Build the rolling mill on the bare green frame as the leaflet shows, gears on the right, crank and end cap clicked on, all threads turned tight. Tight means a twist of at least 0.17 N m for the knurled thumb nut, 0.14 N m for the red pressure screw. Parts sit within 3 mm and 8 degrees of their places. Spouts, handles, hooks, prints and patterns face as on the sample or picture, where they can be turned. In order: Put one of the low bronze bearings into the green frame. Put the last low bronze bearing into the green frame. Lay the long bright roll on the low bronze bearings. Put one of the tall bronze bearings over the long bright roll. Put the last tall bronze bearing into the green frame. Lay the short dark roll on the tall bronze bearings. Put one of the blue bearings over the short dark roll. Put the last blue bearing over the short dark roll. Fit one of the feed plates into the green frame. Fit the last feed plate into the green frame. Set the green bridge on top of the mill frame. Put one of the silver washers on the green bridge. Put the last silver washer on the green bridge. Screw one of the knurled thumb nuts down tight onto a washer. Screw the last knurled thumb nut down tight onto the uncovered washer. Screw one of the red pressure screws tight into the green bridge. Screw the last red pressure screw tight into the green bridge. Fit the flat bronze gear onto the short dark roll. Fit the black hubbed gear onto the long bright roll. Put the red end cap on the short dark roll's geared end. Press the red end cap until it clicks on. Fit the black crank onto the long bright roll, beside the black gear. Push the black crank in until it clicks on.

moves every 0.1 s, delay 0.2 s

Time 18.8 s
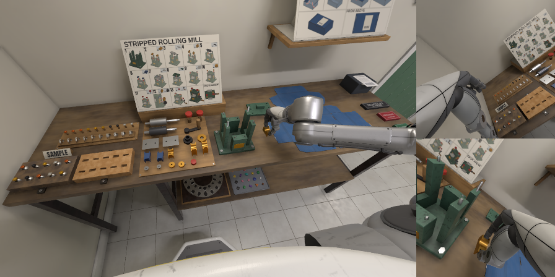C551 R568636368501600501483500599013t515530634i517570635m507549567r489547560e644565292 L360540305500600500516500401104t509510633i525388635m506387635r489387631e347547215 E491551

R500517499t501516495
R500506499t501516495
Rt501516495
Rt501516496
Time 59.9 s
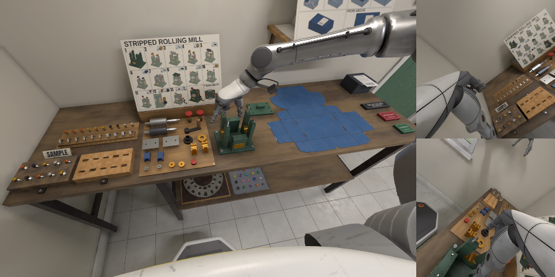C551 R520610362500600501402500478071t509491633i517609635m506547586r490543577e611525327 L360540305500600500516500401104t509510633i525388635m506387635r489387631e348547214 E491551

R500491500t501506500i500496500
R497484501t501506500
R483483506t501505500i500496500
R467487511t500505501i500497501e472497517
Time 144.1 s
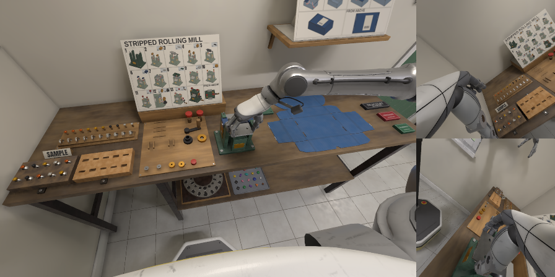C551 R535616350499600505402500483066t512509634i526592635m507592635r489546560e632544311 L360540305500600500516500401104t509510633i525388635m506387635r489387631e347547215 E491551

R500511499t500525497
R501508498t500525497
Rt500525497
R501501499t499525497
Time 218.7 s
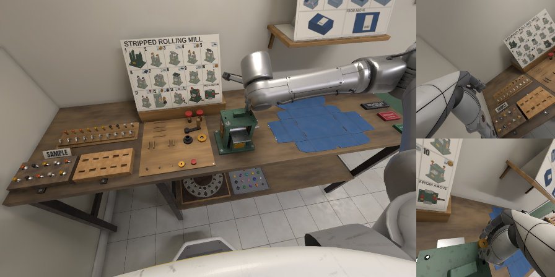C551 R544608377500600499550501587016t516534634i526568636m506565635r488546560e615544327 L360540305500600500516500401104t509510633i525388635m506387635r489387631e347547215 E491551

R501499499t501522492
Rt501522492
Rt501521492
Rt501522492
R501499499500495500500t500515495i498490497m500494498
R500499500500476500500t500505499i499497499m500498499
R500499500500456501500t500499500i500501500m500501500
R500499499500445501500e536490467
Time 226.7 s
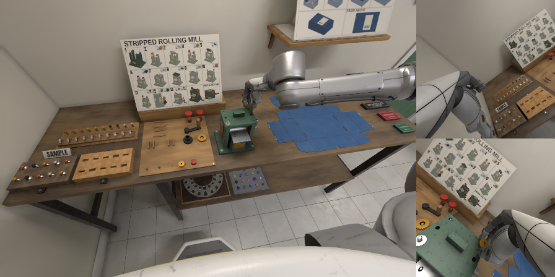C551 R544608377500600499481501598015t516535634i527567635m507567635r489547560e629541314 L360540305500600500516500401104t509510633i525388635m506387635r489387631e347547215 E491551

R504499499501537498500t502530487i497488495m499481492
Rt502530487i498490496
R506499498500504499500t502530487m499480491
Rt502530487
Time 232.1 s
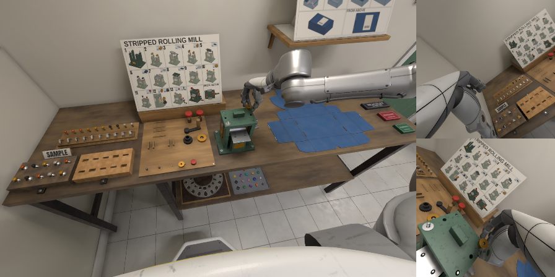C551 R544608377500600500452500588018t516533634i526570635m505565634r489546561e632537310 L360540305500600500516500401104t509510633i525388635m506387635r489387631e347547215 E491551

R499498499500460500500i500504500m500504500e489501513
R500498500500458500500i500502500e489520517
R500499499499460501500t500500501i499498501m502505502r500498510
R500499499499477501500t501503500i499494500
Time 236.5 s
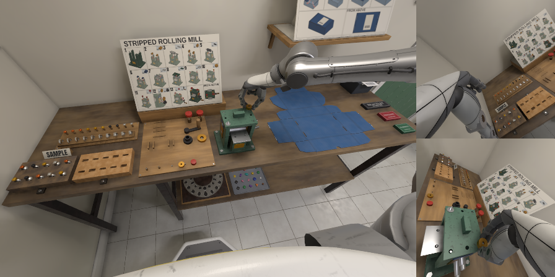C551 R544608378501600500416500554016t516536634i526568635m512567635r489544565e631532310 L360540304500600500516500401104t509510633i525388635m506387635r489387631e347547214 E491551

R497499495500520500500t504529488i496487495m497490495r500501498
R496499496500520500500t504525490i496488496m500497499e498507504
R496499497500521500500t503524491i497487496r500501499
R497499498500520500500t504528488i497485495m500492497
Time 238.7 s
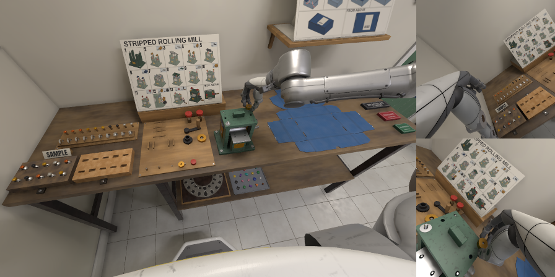C551 R544608377500600500455500589018t516533634i527571635m506565634r489546560e632538311 L360540305500600500516500401104t509510633i525388635m506387635r489387631e347547215 E491551

Rt499494499i499504500m501508500r500499505
Rt499495500i499502500m501508501r500499506
Rt500498500i499499500m500504501r500499506
Rt500500501i499498500m500501501r500499505
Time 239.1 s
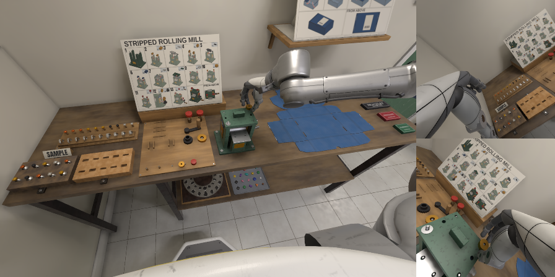C551 R544608377500600500454500589029t515528633i526576635m507572634r489545564e632538311 L360540305500600500516500401104t509510633i525388635m506387635r489387631e347547215 E491551

Rm500499500r500499504
R501493499m500499500r500499503
R501485499
R497475497500499500500
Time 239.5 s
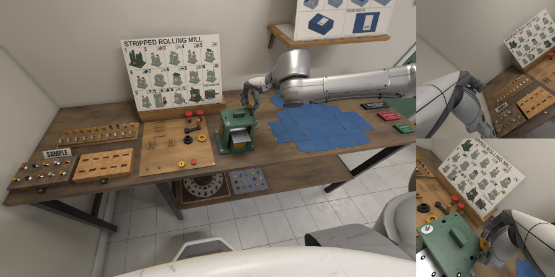C551 R544608377500600500454500589030t515527634i525574635m507574635r489544570e632538311 L360540305500600500516500401104t509510633i525388635m506387635r489387631e347547215 E491551

R492468493500498500500m500501500
R479474485500493500500
R465488476500489500500
R456501471500486500500e482503520
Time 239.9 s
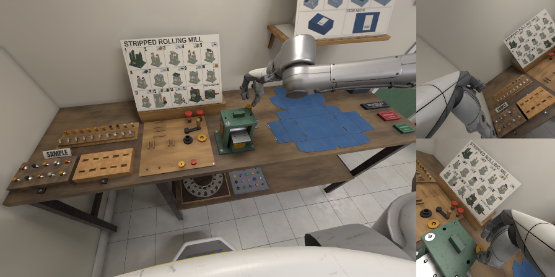C551 R541598376500600500453500588030t515528635i525574635m507574635r489543571e631534310 L360540305500600500516500401104t509510633i525388635m506387635r489387631e347547215 E491551

R454506470500486500500e481505522
R454507470500485500500e477507524
R454506469500485501500e475509524
R455505469500485501500
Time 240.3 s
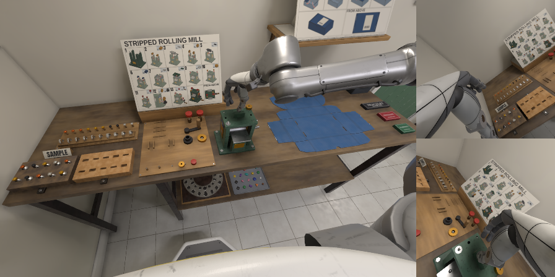C551 R524598364501600500437500577030t515528635i525574635m507574635r489543571e626533317 L360540305500600500516500401104t509510633i525388635m506387635r489387631e347547215 E491551

R455506469499486501500
R455508470499486500500
R456511470500486500500
R458517471500486501500
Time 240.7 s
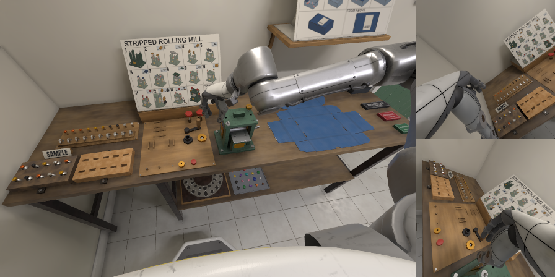C551 R505600352500600500422500563030t515528635i525574635m507575635r489543571e615537327 L360540305500600500516500401104t509510633i525388635m506387635r489387631e347547215 E491551

R460523472500487501500e465522521
R464530475500488501500
R467536478500489501500
R474543482500492501500
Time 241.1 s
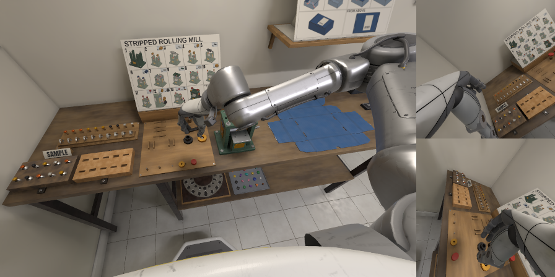C551 R487609341501600500411501547030t515528635i525574635m507575635r489543571e600545336 L360540305500600500516500401104t509510633i525388635m506387635r489387631e348547215 E491551

R480547486500493501500
R488549490
R493547493500497501500e490539496
R498537496
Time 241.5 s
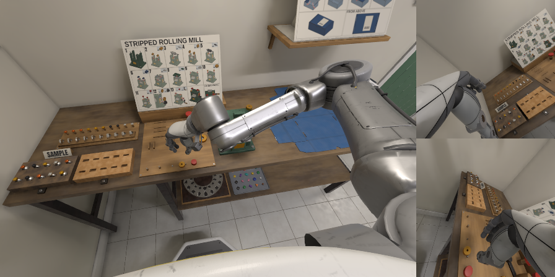C551 R477627334500600500407500536030t515528635i525574635m507575635r489543571e588560340 L360541305500600500516500401104t509510633i525388635m506387635r489387631e348547215 E491551

R500525498
R501513499
hold
R501500500
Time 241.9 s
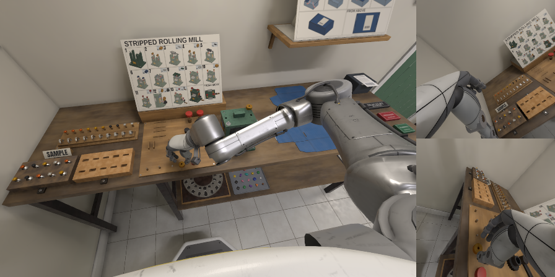C551 R475641333500600500406500534030t515528635i525574635m507575635r489543571e586573338 L360540305500600500516500401104t509510633i525388635m506387635r489387631e348547215 E491551

hold
hold
R501503499
R502507499
R502510499
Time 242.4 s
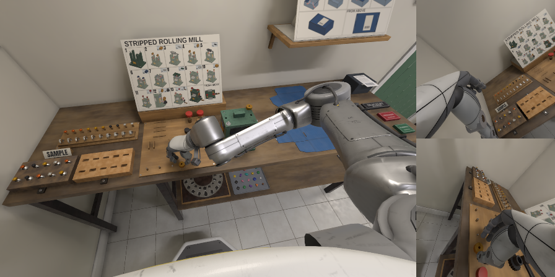C551 R475641333500600500406500534030t515528635i525574635m507575635r489543571e586574338 L360540305500600500516500401104t509510633i525388635m506387635r489387631e348547215 E491551

R501510500
R501509500
R501508499
R501505499
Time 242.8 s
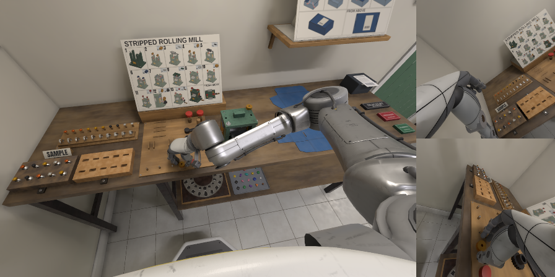C551 R475645333500600500406500534030t515528635i525574635m507575635r489543571e586577337 L360540305500600500516500401104t509510633i525388635m506387635r489387631e348547215 E491551

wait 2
Rt501503500i500498500m500498500
Rt501506500i500496500m500496500
Ri500496500m500496500
Rt501505500i500495500m500496500
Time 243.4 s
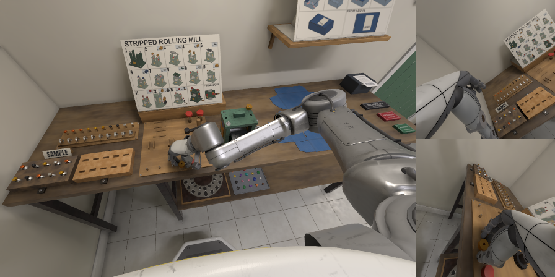C551 R475647333500600500406500534029t515528635i525573635m507574635r489543571e586579337 L360540305500600500516500401104t509510633i525388635m506387635r489387631e348547215 E491551

Rt501505500i500495500m500496500
Rt500500499i501500500m500496500
Rt500502499i500498499m500499500
R501500499t501509498i499496499m500498499r500500499
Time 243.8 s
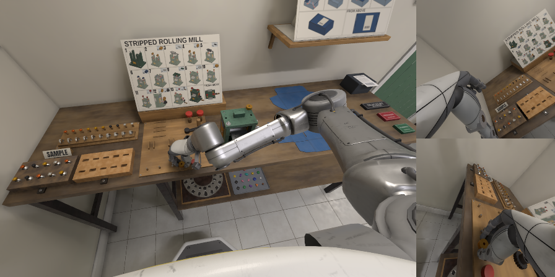C551 R475647333500600500406500534020t516533635i526569636m507569635r489543571e586579337 L360540305500600500516500401104t509510633i525388635m506387635r489387631e348547215 E491551

Rt502514497i499494499m500497499r500500497
Rt501513497m500496498
Rt501511497i499494498r500500497
Rt501511497r500500497
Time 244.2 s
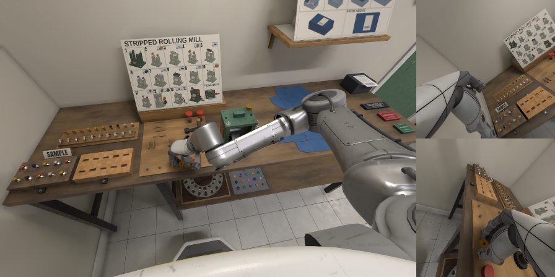C551 R475647333500600500406500534018t516534634i526569636m507568635r489543570e586579337 L360540305500600500516500401104t509510633i525388635m506387635r489387631e348547215 E491551

Rt501511497r500500497
Rt501511497r500500497
hold
R501497499t501511497r500501497
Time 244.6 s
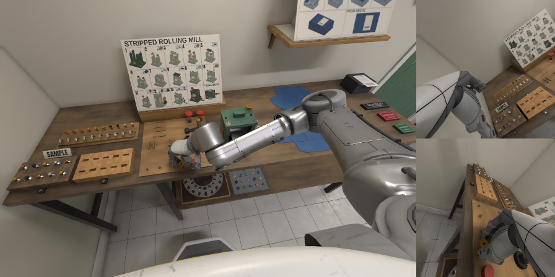C551 R475647333500600500406500534018t516534634i526569635m507568635r489543566e586579337 L360540305500600500516500401104t509510633i525388635m506387635r489387631e348547215 E491551

R502490500500499500500t501511497r500501497
R504483501500496500500t501511497
R510481504500490500500t501511497r500501498
R515481506500485500500t501511497
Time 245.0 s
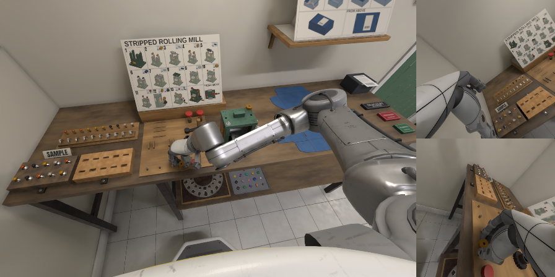C551 R475646333500600500406500534018t516534634i526569635m507568635r489544562e586578337 L360540305500600500516500401104t509510633i525388635m506387635r489387631e348547215 E491551

R519481508500481500500t501512496i499493498m500495498r500502499e510447507
R520480509500479500500t501513496
R520480509500479500500t501515496i499492498m499494498
R519481508499480500500t501515496
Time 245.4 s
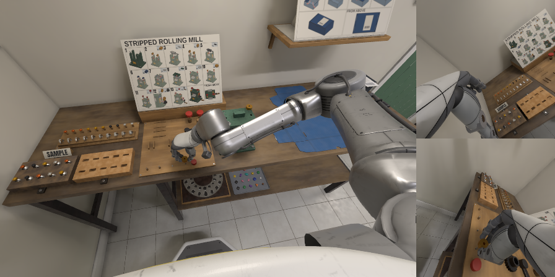C551 R480639335500600500401500515018t516535634i526569635m507568635r489546560e590563339 L360540305500600500516500401104t509510633i525388635m506387635r489387631e348547215 E491551

R517483508499482499500t501515496
R516483509499484499500t501514496e474428499
R516484509500485499500t501514496e478446497
R515484508501485500500t500514496
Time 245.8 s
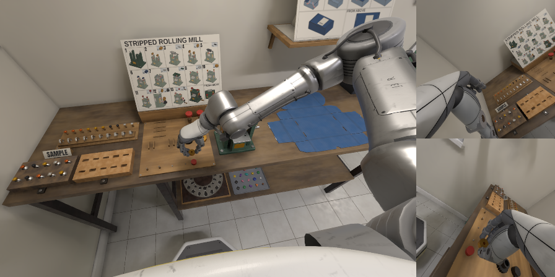C551 R488632339500600500401500487017t516535634i526569636m506568635r489546560e588537340 L360540305500600500516500401104t509510633i525388635m506387635r489387631e348547215 E491551

R515485505500484500500t500514496
R518484506499482499500t500514496
R520482507499480499500t500514496
R520480508499479500500t500514496
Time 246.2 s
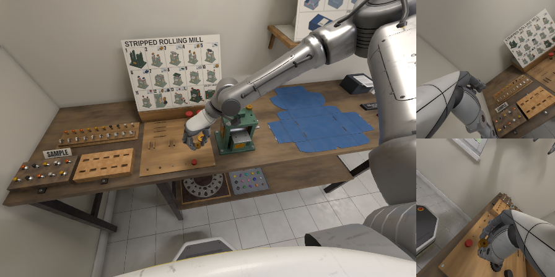C551 R494626343500600501406500466017t516535634i526569636m506568635r489546560e588526339 L360541305500600500516500401104t509510633i525388635m506387635r489387631e348547215 E491551

R519480508499479500500t500514496e506509499
R519481508499479499500t500514496
R519481508500479499500t500514496i498491498
R520481508500479499500t500514496
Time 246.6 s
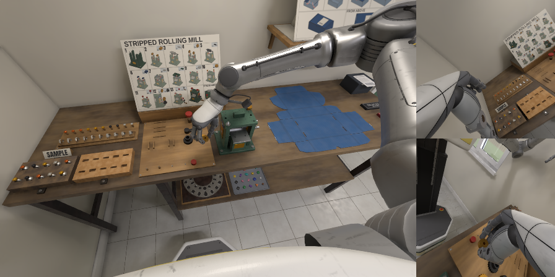C551 R501618346499600500419500442017t516535634i526569636m506568635r489546560e595532337 L360540305500600500516500401104t509510633i525388635m506387635r489387631e347547215 E491551

R520481509500479499500t500514495i498491497
R520481509499479499500t500514496
R520481509499479499500t500514495e494498502
R520481509500479499500t500514496e493495502
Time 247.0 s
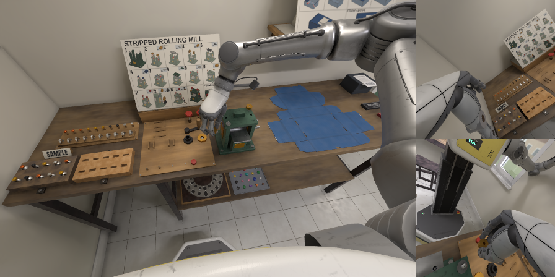C551 R508611350500600501439500421017t516535634i526568636m506568635r489546560e595532337 L360540305500600500516500401104t509510633i525388635m506387635r489387631e348547215 E491551

R520481509500479499500t500514496e492494502
R519484508500480499500t500515496e493497502
R517488507500482499500t500515496e492499503
R513498505500487499500t499515496e493502503
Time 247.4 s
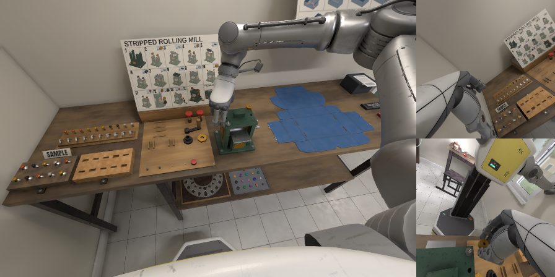C551 R516603354499600500465500406017t516535634i526568635m506568635r489546560e594531337 L360540305500600500516500401104t509510633i525388635m506387635r489387631e348547215 E491551

R509506503500492499500t499515496e494504503
R505507501t499515496
R502503500t499515495
Rt499515495
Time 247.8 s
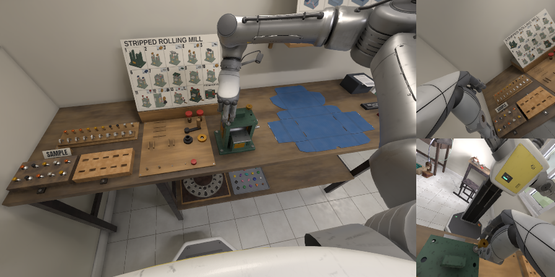C551 R521602356500600500483500401017t516535635i526568635m506568635r489546560e592531338 L360540305500600500516500401104t509510633i525388635m506387635r489387631e348547215 E491551

Rt499515495
Rt499515496m501495498
R501502499t499514496
R501506499t499515496
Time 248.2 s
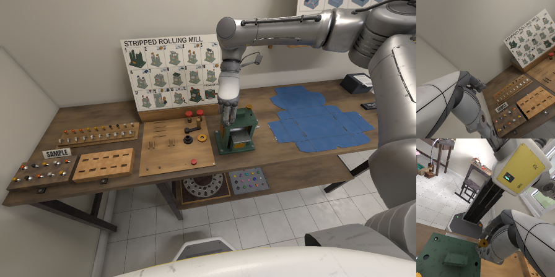C551 R521603356500600500484500401017t516535634i526568635m506568635r489546560e592531338 L360540305500600500516500401104t509510633i525388635m506387635r489387631e348547215 E491551

R501508499t499515495i499492498
R501507499t499515495
R501506499t499515495
R501505498t498514496
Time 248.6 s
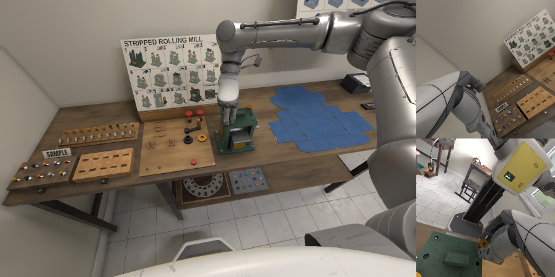C551 R521605356500600500484500401017t516534635i526568635m507568635r489546560e592532338 L360540305500600500516500401104t509510633i525388635m506387635r489387631e348547215 E491551

R501503498t498514496m499494498
Rt498514496
Rt499515495
Rt499515495
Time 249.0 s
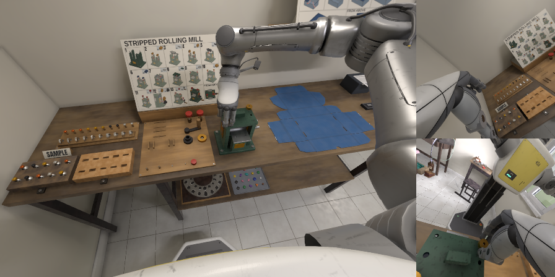C551 R521607356500600500484500401017t516534635i526568636m507568635r489546560e592534338 L360540305500600500516500401104t509510633i525388635m506387635r489387631e348547214 E491551

R501500499500501500500t499518494i499492497m500494497
R502500499500506500500t500523492i498489496m500492496
R502500498500515500500t500524492
R502500498500533501500t500524492m500492497e524494489
R502500498500549501500t500524492
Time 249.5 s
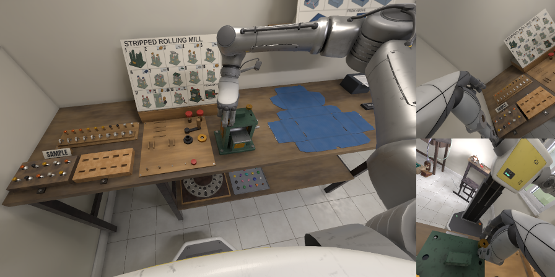C551 R521607356501600500479500402017t516534634i526567635m507567634r489546560e593534338 L360540305500600500516500401104t509510633i525388635m506387635r489387631e348547214 E491551

R503499498500558501500t500524492e543486475
R503500498500559501500t500524492
R502500498500556500500t499524492e531476474
R502500499501553500500t499523492
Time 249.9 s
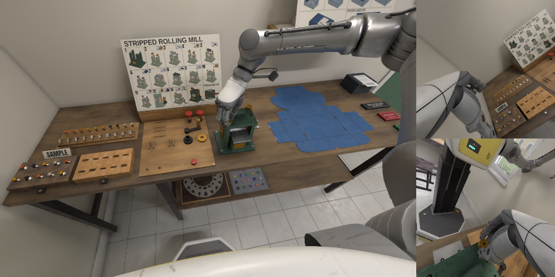C551 R521607356501600500422501437016t516535634i526567635m507567634r489546560e605530331 L360540304500600500516500401104t509510633i525388635m506387635r489387631e347547214 E491551

R501500499501546501500t499523492
R501499498501537502500t499522492
R501500498501531502500t499523492
R501500497500528501500t499523492e515510492
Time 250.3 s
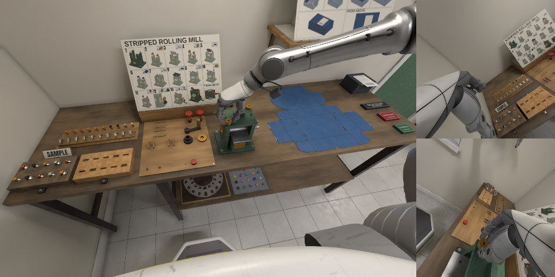C551 R522607357502600500400502501016t516535634i526568635m507567635r489546560e615519322 L360540305500600500516500401104t509510633i525388635m506387635r489387631e348547215 E491551

R500500496500532501500t499523492e525541494
R501500497500540501500t499523492e523555497
R501500498501547501500t499523492
R500499498502553501500t499522492i498488496
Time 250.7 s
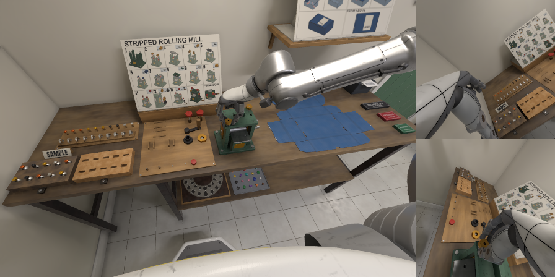C551 R522607356501600499410502544016t516535634i526568635m507567635r489546560e620521318 L360540305500600500516500401104t509510633i525388635m506387635r489387631e348547215 E491551

R499499499502557500500t499522492
R499499499501559500500t499522492e464517532
R499499499501554500500t499522492
R500499500501534500500t499522492
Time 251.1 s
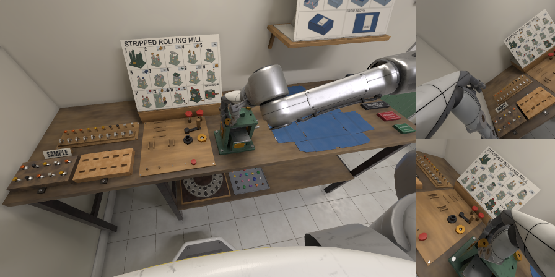C551 R521607356500600499464501593016t516535634i526568635m507568635r489546560e620537323 L360540305500600500516500401104t509510633i525388635m506387635r489387631e347547215 E491551

Rt499522492
Rt499523492
Rt499523492
R500499500501495500500t499516495i498492498m500494498
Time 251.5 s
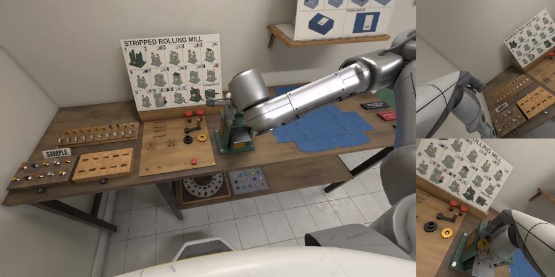C551 R522607356500600500503500600016t516535634i526568635m507567635r489546560e609539331 L360540305500600500516500401104t509510633i525388635m506387635r489387631e348547215 E491551

R500499500500475500500t500505499i500498500m500498500e521495486
R501499500500455500500t500500499i500501500m500501500
R502499499500443500500t500500499e537487469
R502500499500442501500i500501500m500501500
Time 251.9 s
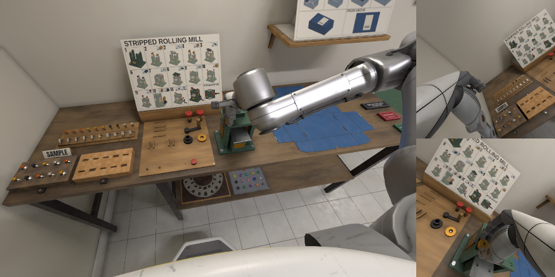C551 R521607356500600499481501598018t516533635i526568635m507568635r489546560e612539329 L360540305500600500516500401104t509510633i525388635m506387635r489387631e348547215 E491551

R501499499500447501500t500499500i500501500m500501500
R501499499500452501500t500497501i500503500m500503500e499467492
R501498500499457501500m500503499
R501498501499463502500t500498500
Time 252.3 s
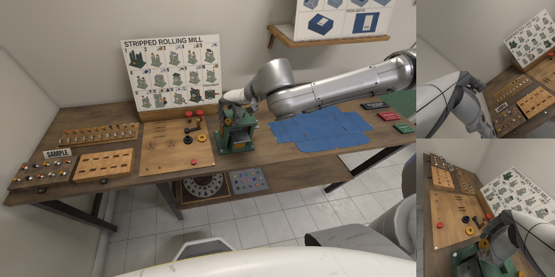C551 R521608356502600500418501558022t516532634i526570635m507570635r489546560e623533319 L360540305500600500516500401104t509510633i525388635m506387635r489387631e347547215 E491551

R501498501500467501500t500498500i500499500r500498504e483480508
R501498500500468500500i500499500m500499501r500497507e492508510
R501499499500460500500m500499501r500497507e494535516
R501500499499451500500t500500499r500499506
